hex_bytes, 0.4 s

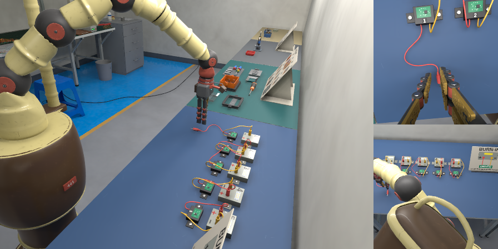R 102 568 1044, 0 100 -1, -43 -1 -90, 20. Base. Camera 639, 2 50 87, 100 -5 0

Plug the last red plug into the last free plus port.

7878098C48046DB7FED86800800800
